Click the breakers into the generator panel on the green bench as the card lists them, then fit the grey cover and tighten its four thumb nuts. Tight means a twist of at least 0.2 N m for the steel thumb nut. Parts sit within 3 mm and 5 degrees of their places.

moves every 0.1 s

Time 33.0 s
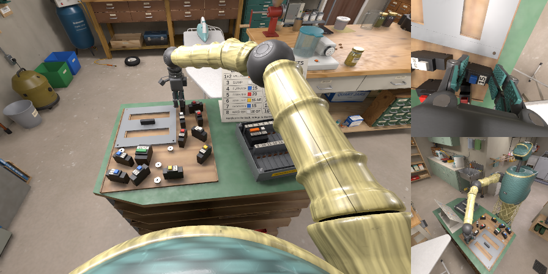C549 R463655452500600500494500600054e540561366 E499548

R500500500500500500477
hold
hold
hold
hold
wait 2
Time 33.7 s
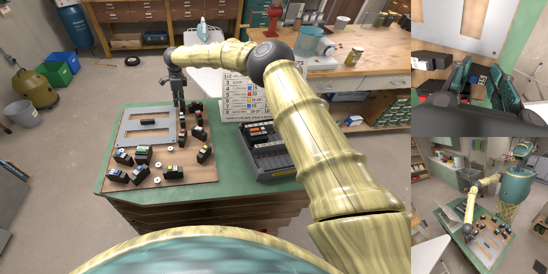C549 R463655452500600500494500600041e540561366 E499548

hold
hold
hold
R500500499
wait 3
R500494500
R500486500
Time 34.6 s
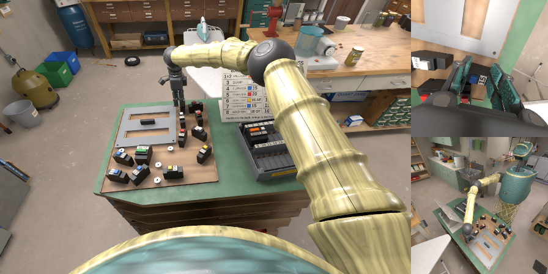C549 R463653452500600500494500600041e540561366 E499548

R501470500
R501456499e507476496
R504450498500503500500e510473496
R508455496500506500500e512473496
R515469493500511500500
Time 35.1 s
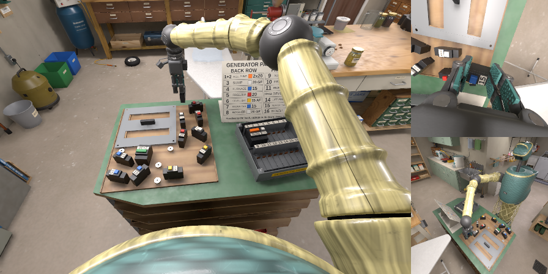C549 R466631451500600501501499600041e545548364 E499548

R521483490499516500500
R530492487499523500500
R537497483500529500500
R544499479500534500500e543475490
R549499476499538500500
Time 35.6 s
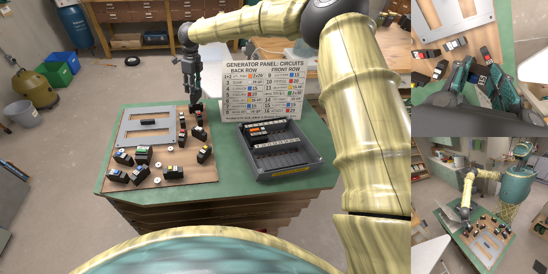C549 R486628442500600501551499586041e563534360 E499548

R553500475499541500500
R554499474499543500500e541469480
R554499473499543500500e540472479
R555499474499543500500e536472477
R555500475499543500500e532472475
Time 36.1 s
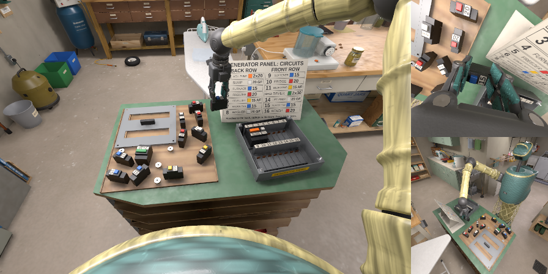C549 R516629428500600501598500521041e586517349 E499548

R555500475499543500500e529474475
R554499474499543500500e526474474
R554500474499542499500e522474473
R555502475499542499500e519476474
R554504475499542500500e517478475
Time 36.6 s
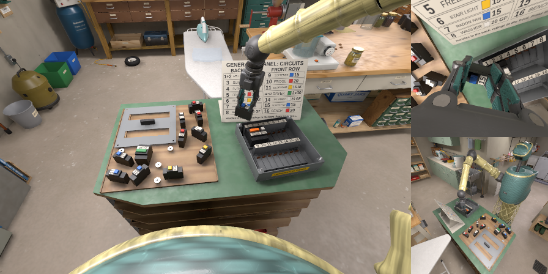C549 R546630415500600501582501443041e600503334 E499548

R551505476499541500500e514480477
R548506477499538499500e510483479
R542507481499533499500
R534507484499528499500
R526505488499521499500
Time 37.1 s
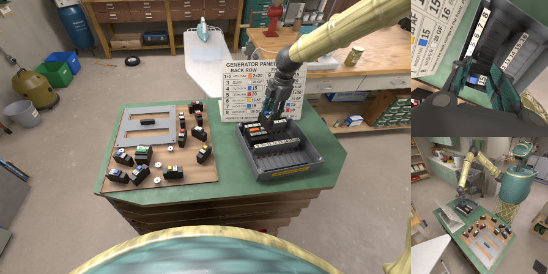C549 R569633404500600500532500405041e606494323 E499548

R519504491500515500500e503495494
R511502494500509500500e504498496
R506501496500505499500
hold
hold
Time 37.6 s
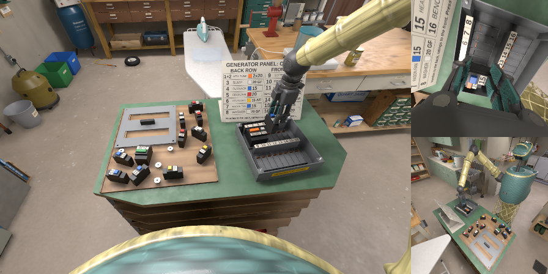C549 R574635402500600500519500402041e606492321 E499548

hold
hold
hold
hold
hold
hold
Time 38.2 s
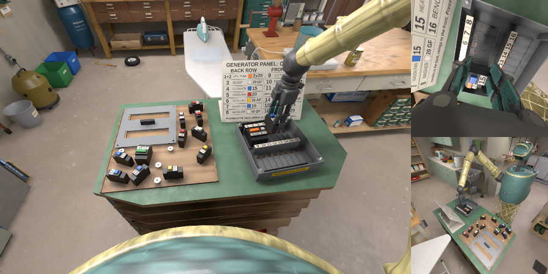C549 R574635402501600500519500402041e606492322 E499548

R500511501
R500523501
R500529501e499515515
R499528500
R499523499
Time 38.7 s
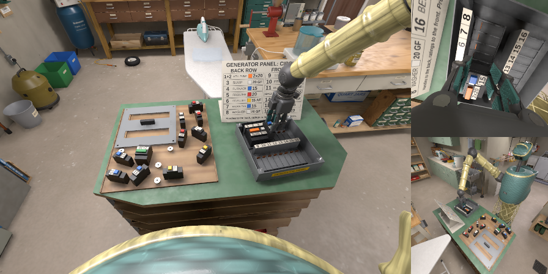C549 R574648402501600500520500402041e604498328 E499548

R499517499
R499514500
R499513500
R500512500
R500511500
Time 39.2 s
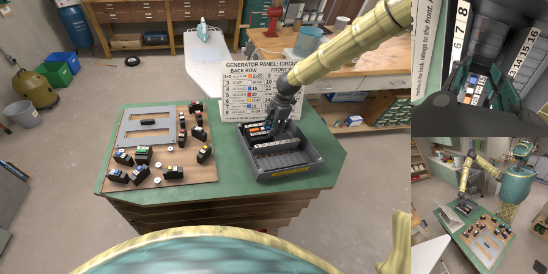C548 R574654403500600500520500402041e603502333 E499548

R499511500500500500500
R499510500
R500504500e503503500
R500498500
R500497500
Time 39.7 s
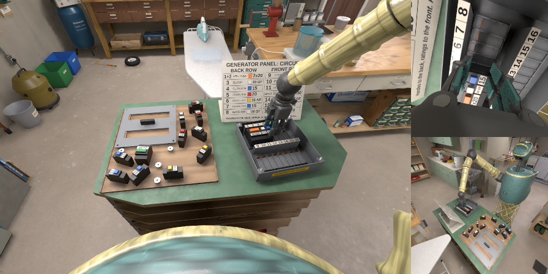C549 R574654402500600500520500402041e603502332 E499548

hold
hold
R499499499
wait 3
R500499499500500500513
hold
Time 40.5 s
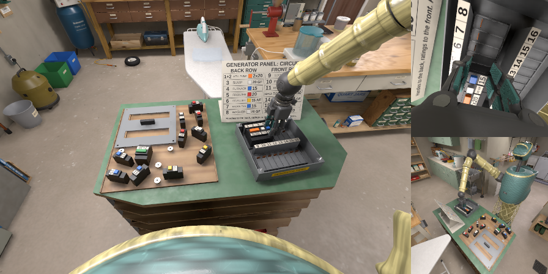C549 R574654402500600500520500402046e603502332 E499548

hold
R499500500
R499497501
R498489501
R495480502
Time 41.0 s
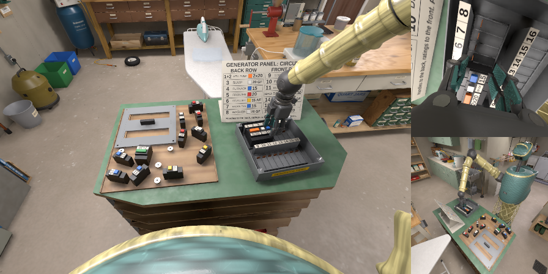C549 R574652402500600500520500402054e603501331 E499548

R489472503e499488490
R481473506500499500500
R471483509
R460493513
R450499516500499500500e468504518
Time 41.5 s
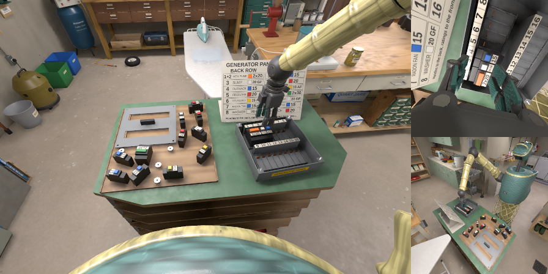C549 R561641406500600500520500402054e596496331 E499548

R442499518500498500500e465508520
R436499520500498500500e458510522
R431500522500498500500e454511522
R429500522500498500500e453514521
R430501522500498500500e454516519
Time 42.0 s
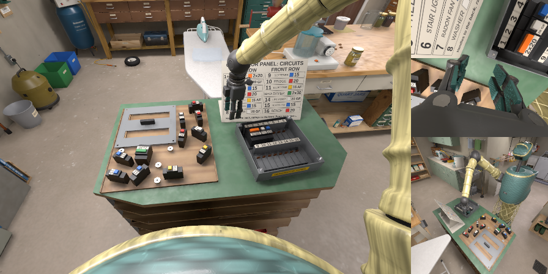C549 R525641417501600500524499403054e572501342 E499548

R433502521501498501500e456518518
R439504520501498501500e459519516
R447507517e463520514
R456508514501499501500e469518511
R467508511e477516509
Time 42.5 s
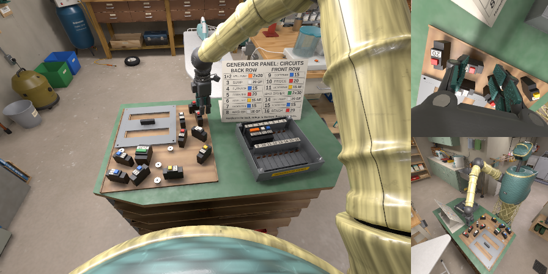C549 R493644427500600500527499404054e550512350 E499548

R477506508
R487504505
R494502502500499500500
R498500501
R500500500
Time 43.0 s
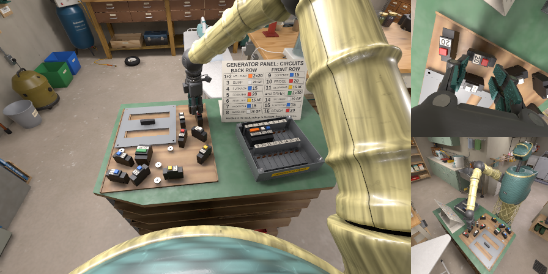C549 R486646429500600500528500404054e545516352 E499548

hold
hold
R500509500500501500500
R499518500
R499520500500501500500
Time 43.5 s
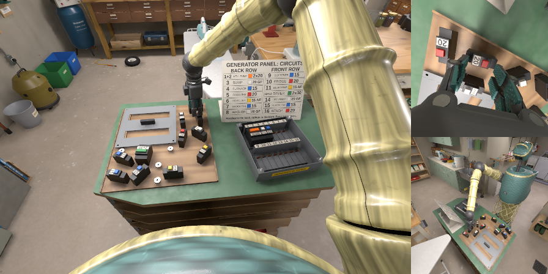C549 R486650429500600500527500404054e544518353 E499548

R500517500
R500509499
hold
hold
R499500500500500500477
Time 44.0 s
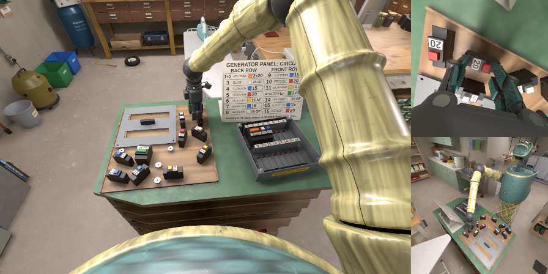C549 R486655429500600500526500404054e543521354 E499548

hold
hold
hold
hold
hold
R500493499e504496498
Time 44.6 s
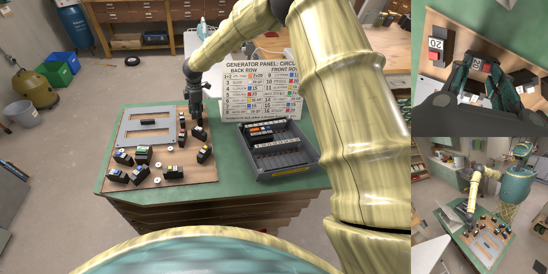C549 R485654429500600500526500404041e542521354 E499548

R500484499e506491496
R501469500e507482491
R501456500500499500500e508476488
R503452499500497500500e512474486
R507455497500494500500e515477487
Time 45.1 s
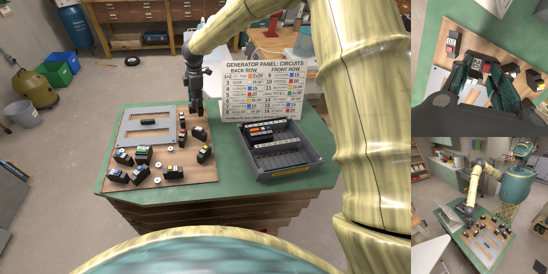C549 R487634429500600500530501404041e547511350 E499548

R513469496500488500500e521484491
R520484495500482500500
R526495493499476500500
R532499491499470500500
R538499489500464500500e548502496
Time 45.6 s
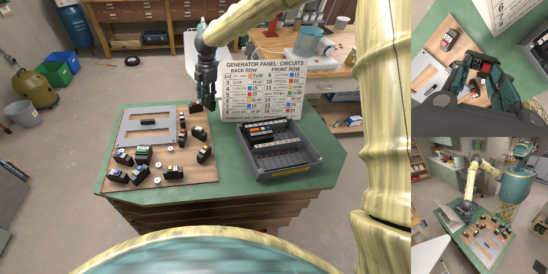C549 R501628425500600500568500427041e563506346 E499548

R542499488500460500500e554504495
R545499487500459500500e555506493
R545499487500458500500e556508491
R545500487500457500500e555510489
R545499487500457500500e553512487
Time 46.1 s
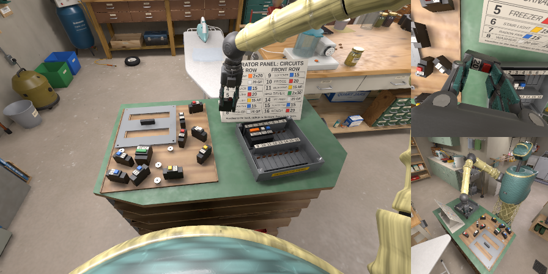C549 R526628418499600500600501500041e594509341 E499548

R546500486500457499500e552514485
R546500486500457499500e551515483
R545500487500457500500e549516481
R545501487500457500500e547517480
R545502487500456499500e545518479
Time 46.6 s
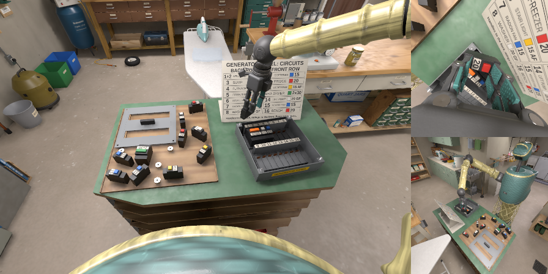C549 R552629411499600501568500574041e623518331 E499548

R544503488500457499500e542519478
R543506488500459500500e538519477
R540507488500462500500e535519478
R535507490500467499500e529517481
R529507492500471499500
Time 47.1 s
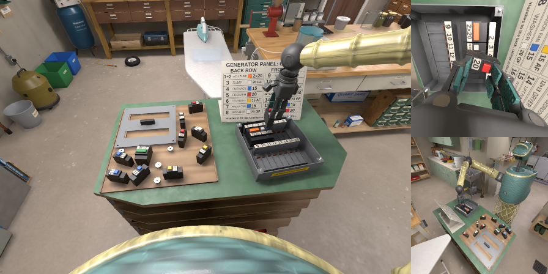C549 R574632405500600500502500600041e643528319 E499548

R521506493500478500500
R515504495500484500500
R510502497500490500500
R505501498500495500500
hold
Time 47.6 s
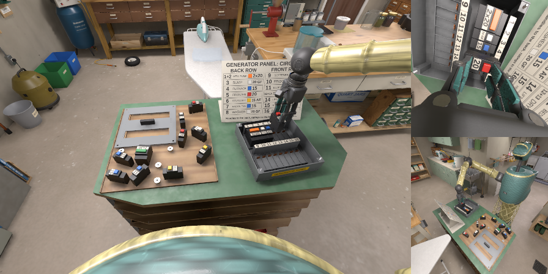C549 R581634403499600500480500598041e649532314 E499548

hold
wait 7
R499499500
hold
hold
R499511499
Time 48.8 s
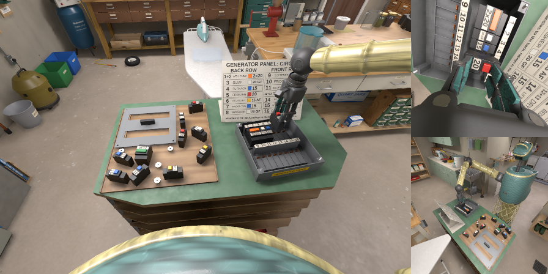C549 R581635404499600500480499598041e649532314 E499548

R500523498e500511506
R500529499e500514507
R500529500e499512508
R499524500e498509507
R498517500e498507506
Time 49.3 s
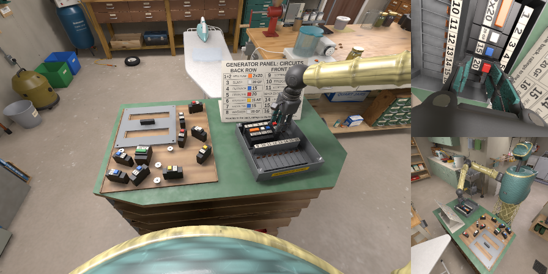C549 R581650403500600500480500598041e648537318 E499548

R499513499
R499512499
R499513499
R499512500
R499510500
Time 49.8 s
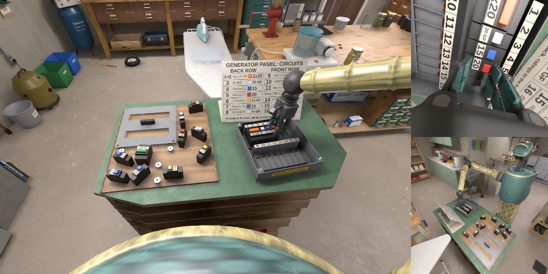C548 R581654404500600501480499598041e648539321 E499548

R500509500
R499503500
R499498500
R499496500
R500496500
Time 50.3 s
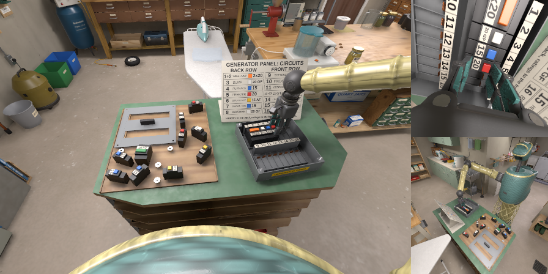C549 R581654403500600500480499598041e647538320 E499548

hold
hold
R499499499500500500500
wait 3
R499499499500500500513
hold
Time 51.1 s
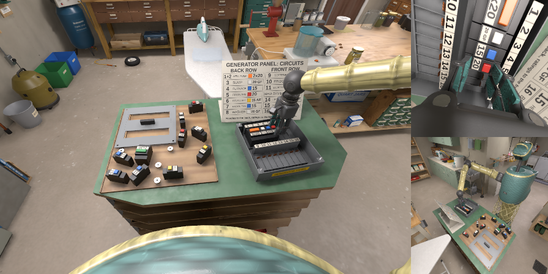C549 R581654403500600501480499598051e648538320 E499548

hold
R500500500
R500497500
R499490500
R495481499500502500500
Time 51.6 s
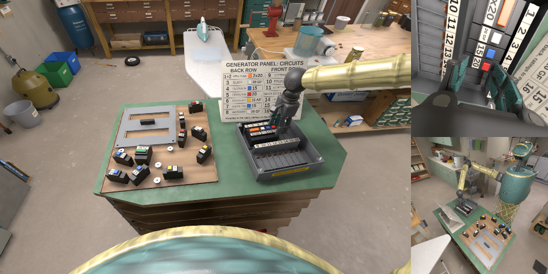C549 R580651403500600501480499598054e648538319 E499548

R489472496499503500500e500489494
R482471493499505500500
R474482490500508500500
R464492487500510500500
R454498483499512500500e479488516
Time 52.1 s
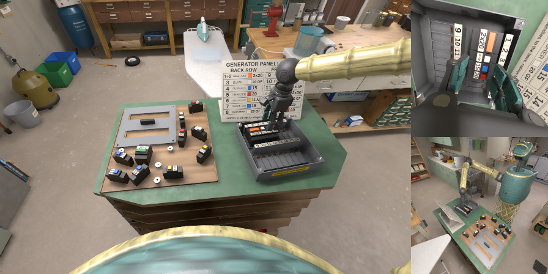C549 R566641398499600500495500600054e644530320 E499548

R446499479500515500500e474486519
R440500476500518500500e466482522
R436500474499519500500e460481524
R433500473499519500500e455482525
R434500474500519500500e452482524
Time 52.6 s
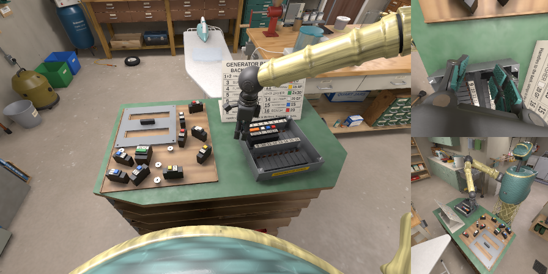C549 R532641384500600500529500596054e624520332 E499548

R438501475500518500500e451484523
R443503477500516501500e452487520
R451506481500514501500e456491517
R459507485499512501500e462495514
R469507488499509501500e471498511
